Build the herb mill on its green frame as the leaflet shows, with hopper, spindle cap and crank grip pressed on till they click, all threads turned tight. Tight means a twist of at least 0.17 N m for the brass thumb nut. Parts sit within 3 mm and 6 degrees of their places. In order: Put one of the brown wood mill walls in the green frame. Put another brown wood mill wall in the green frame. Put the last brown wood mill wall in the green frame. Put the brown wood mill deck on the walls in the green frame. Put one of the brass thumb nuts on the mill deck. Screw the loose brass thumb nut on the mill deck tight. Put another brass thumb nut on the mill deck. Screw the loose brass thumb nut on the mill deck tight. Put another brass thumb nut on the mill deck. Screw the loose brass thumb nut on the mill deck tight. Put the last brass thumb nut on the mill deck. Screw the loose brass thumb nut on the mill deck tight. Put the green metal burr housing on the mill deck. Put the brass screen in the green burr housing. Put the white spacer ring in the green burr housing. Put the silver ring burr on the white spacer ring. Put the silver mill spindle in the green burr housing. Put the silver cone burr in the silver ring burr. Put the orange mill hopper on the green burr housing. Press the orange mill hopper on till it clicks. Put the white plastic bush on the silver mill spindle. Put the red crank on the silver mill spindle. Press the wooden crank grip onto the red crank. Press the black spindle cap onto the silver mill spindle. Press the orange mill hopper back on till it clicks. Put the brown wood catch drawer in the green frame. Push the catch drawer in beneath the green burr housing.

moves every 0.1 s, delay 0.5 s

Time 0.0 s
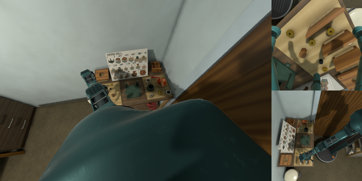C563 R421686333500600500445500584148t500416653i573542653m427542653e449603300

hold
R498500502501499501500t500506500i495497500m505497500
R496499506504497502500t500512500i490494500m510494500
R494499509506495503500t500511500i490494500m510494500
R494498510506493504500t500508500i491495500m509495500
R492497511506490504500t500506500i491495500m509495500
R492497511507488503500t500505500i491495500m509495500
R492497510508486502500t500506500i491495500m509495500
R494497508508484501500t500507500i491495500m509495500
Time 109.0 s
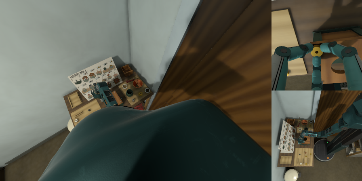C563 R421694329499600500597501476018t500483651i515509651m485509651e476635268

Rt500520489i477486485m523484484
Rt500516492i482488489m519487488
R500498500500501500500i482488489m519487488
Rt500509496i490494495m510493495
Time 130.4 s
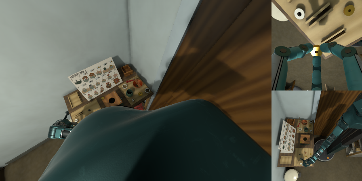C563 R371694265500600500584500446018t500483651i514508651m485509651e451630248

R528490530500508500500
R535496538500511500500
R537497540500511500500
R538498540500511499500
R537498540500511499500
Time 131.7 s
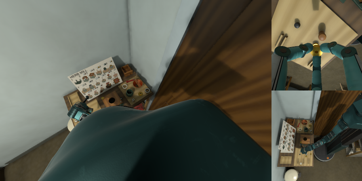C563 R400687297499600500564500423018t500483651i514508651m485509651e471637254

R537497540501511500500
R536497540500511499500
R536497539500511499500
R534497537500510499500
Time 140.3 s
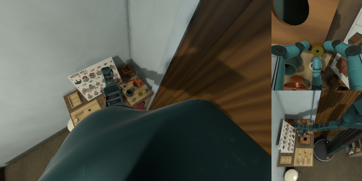C563 R447692347497600505457494590035t500474653i522513653m478513652e466611303

R500500499502442497500
R500500499502442497500
R500500499502442497500
R500500499502442497500
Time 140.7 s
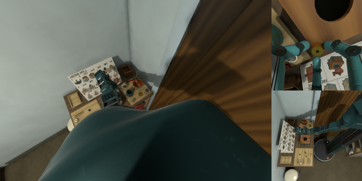C563 R447692347497600504405496530035t500474653i522513653m478513652e464618294

R501501499502442498500
R501501500502444498500
R501500500502451498500
R500500501502461499500
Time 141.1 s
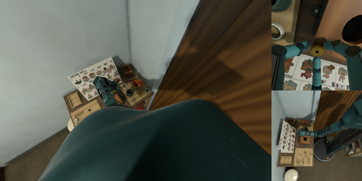C563 R447692347497600504413500451035t500474653i522513653m478513652e469629281

R500500500501473499500
R500500500500483500500
R500500500500492500500
hold
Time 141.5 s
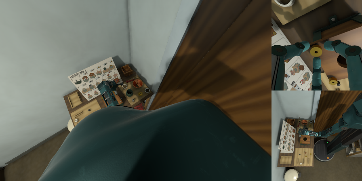C563 R447692347498600504485504401035t500474653i522513653m478513652e479636269

hold
Rt500503500i497499500m502499500
R500501500500502500500t500505500i496497500m507496500
R500501500500504500500t500505500i495497500m508495500
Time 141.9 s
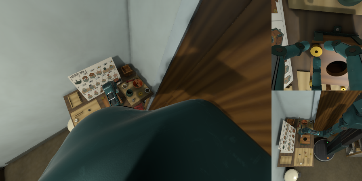C563 R447692347498600505520505402035t500474653i522513653m478513652e481636267

R500500500500506500500t500505500i495497500m504498500
R500500500500512501500t500505500i495497500m500500499
R500500500499522501500t500506497i493496496m508495496
R500501500498536502500t500512494i486492491m518490491
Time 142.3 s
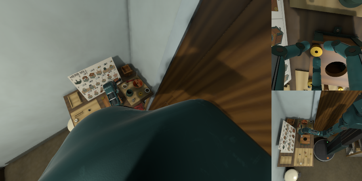C563 R447692347498600505520505402030t500477653i520512653m480512652e481636267

R500500499498547502500t500515492i482490488m522488488
R500499500499553502500t500516491i480489487m522487486
R500499500499555502500t500519489i477487485m526485483
R500499500499555502500t500521488i474486482m529483480
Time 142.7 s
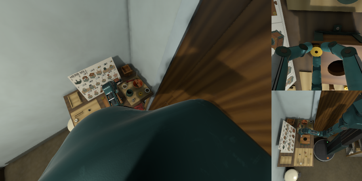C563 R447692347498600505507505400022t500481653i516509653m482510653e480636268

R500499500499555502500t500522487i473485480m530483478
R500499501499555502500
R500499501498555503500
R500499501498555503500
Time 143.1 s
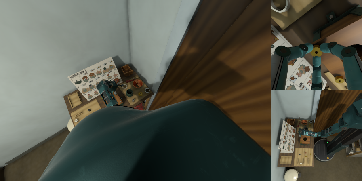C563 R447693346497600504437502423018t500483651i514508651m484509652e473632274

R501499501498555503500
R501499501499555503500
R501498501499555503500
R501498501498555503500
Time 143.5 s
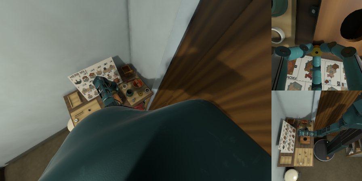C563 R447693347498600505401498489018t500483651i514508651m484509652e466624287

R502499501498556504500
R502499501499556504500
R502498501499555504500
R502499501499555504500
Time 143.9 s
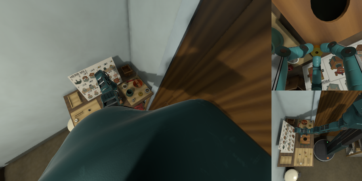C563 R447693346498600505416496554018t500483651i514508651m484509652e464616296

R502499501499556504500
R502499501500556504500
R502499500500556504500
R502499500500556504500
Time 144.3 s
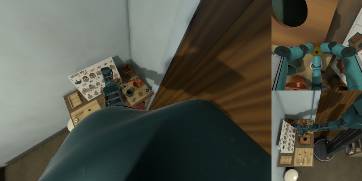C563 R447693346499600505487495599018t500483651i515509651m485509652e469611303

R502499500500556504500i472485480m529484479
R502498500500556504500
R502498500500556504500
R501498500500556504500
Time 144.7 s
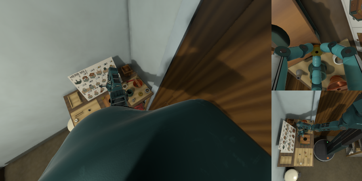C563 R447693346499600505560497580018t500483651i515509651m485509651e477621296

R501498499501555503500
R501498499501555503500
R501498499501554503500
R501498500501546503500
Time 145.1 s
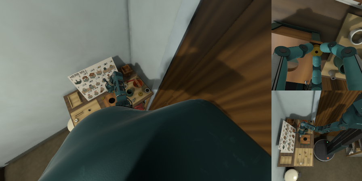C563 R447693346499600504597500524018t500483651i515508651m485508651e481628287

R501498500501534502500
R501498500502519501500
hold
hold
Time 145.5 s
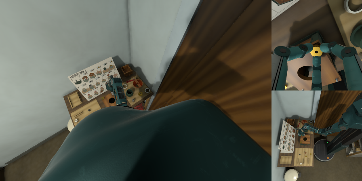C563 R447693346498600503581503442018t500482651i514508651m485509651e483635271

R501498500501500500500
Rt500517491i478488486m523487485
Rt500506497i492496496m508495496
R501498500501499500500t500499500i501500500m499500500
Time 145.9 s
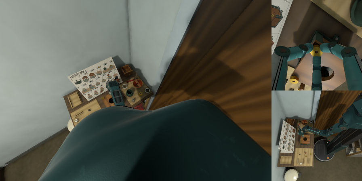C563 R447693347498600504559505419018t500482651i514508651m485509651e483636268

R500498500501498500500t500499500
R500498500500496500500t500499500i501501500m499500500
R500499500500489500500t500499500i501501500m499501500
R500499500501479499500t500497499i503502499m497502499
R501500500501463498500
R501500500501450497500t500498500i503502500m497502500
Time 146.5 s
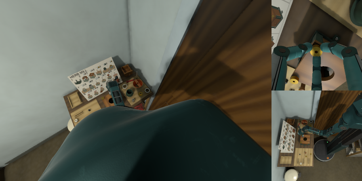C563 R447693347498600505560505420022t500480652i516509652m483510652e483636268

R500500501501444498500t500499501i503502501
R499500501501442498500t500499501
R499500501501442498500t500498501i502501501m499501501
R500499501501441497500
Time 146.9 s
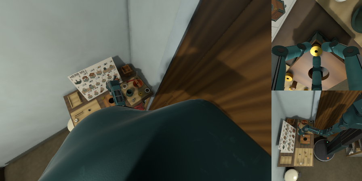C563 R447693346499600505581504441028t500477651i518511651m481511651e483636271

R500499500501442497500
R500499500501442497500
R500500500500442497500
R499500501500442496500
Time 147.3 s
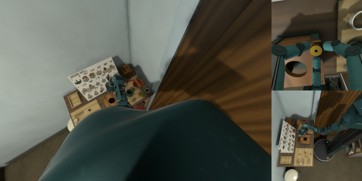C563 R447693347498600505600502507032t500476652i521512652m479512652e483632279

R499499500501442496500
R499499500501442497500
R499499500501442497500
R499499500501442497500
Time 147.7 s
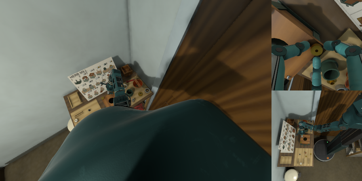C563 R447693347497600506563497578034t500475652i522513652m478513652e479624293

R500500499502442497500
R500500500502442497500
R500500500502442497500
R499500500502442497500
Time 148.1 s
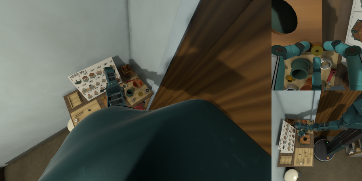C563 R447692347497600505476495597034t500475652i522513652m478513652e468611304

R499501499502442497500
R500501499502442497500
R500500499502442497500
R500500499502442497500
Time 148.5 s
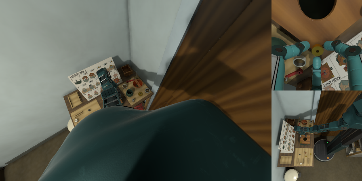C563 R447692347497600504418495557034t500475652i522513652m478513652e464613300

R500500500502442497500
R500500500502442497500
R500500499502442498500
R501501499502444498500
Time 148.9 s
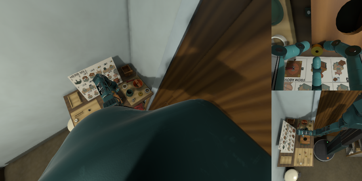C563 R447692347497600504402498479034t500475652i522513652m478513652e466624287

R501501500502451499500
R500500501502461499500
R500500500501473499500
R500500500501483500500
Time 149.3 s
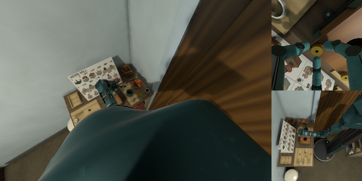C563 R447692347498600504458503409034t500475652i522513652m478513652e475634272

R500500500500492500500
R501500500
hold
hold
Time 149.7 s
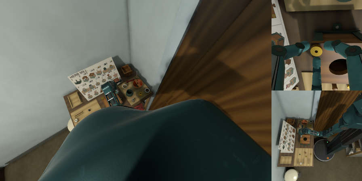C563 R447692347498600505514505401034t500475652i522513652m478513652e480636268

R500501500500501500500t500503500i498499500m502499500
R500502500500502500500t500505500i496498500m504498500
R499501500500503500500t500505500m504497500
R499500500500505500500t500505500i496498500m504497500
R500500500500513501500t500505500i496498500m504497500
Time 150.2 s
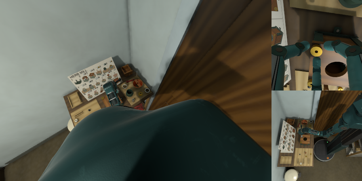C563 R447692347498600505521505402034t500475652i522513652m478513652e481636267

R501500500499522501500t500501500i496498500m504498500
R500500499499536502500t500505497i494497497m507496496
R500501499499547502500t500514493i484491490m519489489
R500501500499554502500t500522488i476486483m527485481
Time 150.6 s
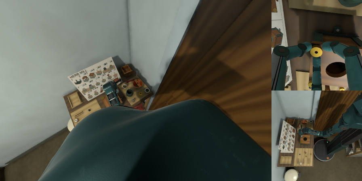C563 R447693347498600505516505401024t500480652i518510652m482510653e481636268

R500500500498555502500t500523487i475486482m528484480
R500499500499555503500t500524487i474485482m529483479
R500499500499555503500t500524486i474485481m529483478
R500499501498555502500
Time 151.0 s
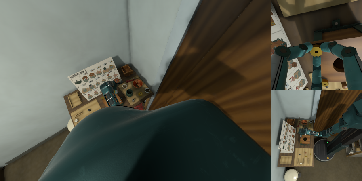C563 R447693347497600505471504405019t500482652i515508651m484509652e477635270

R500499501498555502500m529483478
R500499501498555503500
R500499501499555503500
R501499501499555503500
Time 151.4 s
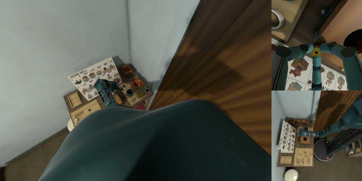C563 R447693346497600505412500452018t500483651i514508651m484509652e469629280

R501499501499555503500
R501499501498555504500
R502498501498555504500
R502498501499555504500
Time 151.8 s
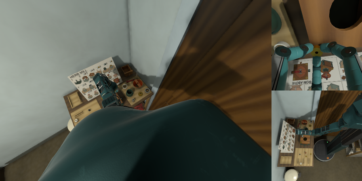C563 R447693347498600505404497527018t500483651i514508651m484509652e464619293

R502499501499556504500
R502499501499556504500
R502499501499556504500
R502499501500556504500
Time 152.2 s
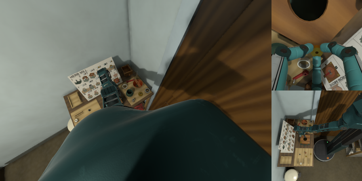C563 R447693346498600505450495586018t500484651i515508651m485509652e465610303

R502499501500556504500
R502499500500556504500
R502499500500555503500
R502498500500556503500
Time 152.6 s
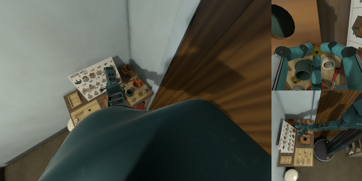C563 R447693346499600504516496599018t500483651i515509651m485509651e471613303

R502498500500556504500
R502498500501556504500
R502498499501556503500
R501498499501556503500t500523487i473484480m528483480
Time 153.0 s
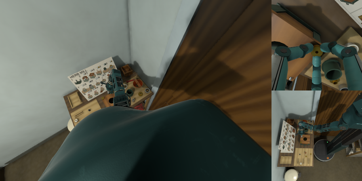C563 R447693346499600504586499552018t500483651i515509651m485509651e480626290

R501498499500554503500
R501498499501545503500
R501498500501534502500
R501498500502520501500
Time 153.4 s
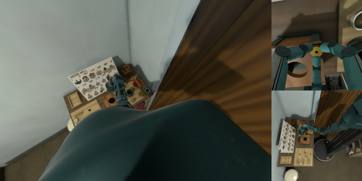C563 R447693346498600503599502486018t500483651i515508651m485509651e483632280

hold
hold
hold
Rt500512494i486491492m515490491
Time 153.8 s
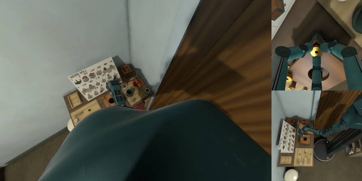C563 R447693346498600503568504427018t500483651i514508651m485509651e483636270

R501498500501499500500t500499500i499500500m501500500
R501497500501498500500i501500500m499500500
R500497500500496500500t500499500i501501500m499500500
R500498500500489499500t500499499i501501499m499501499
R500499500501478499500t500498499i502501499m498501499
R501500500501463498500t500495500i505503500m496502500
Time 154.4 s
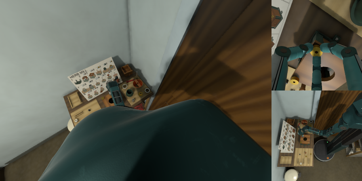C563 R447693346498600504559505419018t500482652i515508651m485509651e483636268

R500500500501450498500i505503501m496502501
R500499501501444498500
R500499501501442498500i502501501
R500500501501442497500
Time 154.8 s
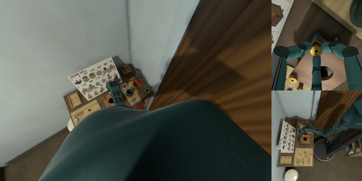C563 R447693347498600504564505424023t500479652i517510652m483510652e483636269

R500500501501441497500
R499500501501442497500
R499499501501442497500
R500499500500442497500
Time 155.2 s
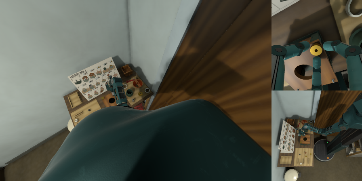C563 R447693347498600505599503486033t500475652i521512652m479512652e483632279

R500499500500442497500m499501500
R499499500501442497500
R499500500501442497500
R499500500501442497500
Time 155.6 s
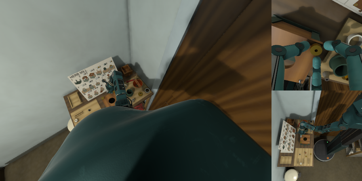C563 R447693347498600506584499555034t500474652i522513652m479512652e480626290

R499499500502442497500
R500499499502442496500
R500500499502442496500
R500501500502442497500
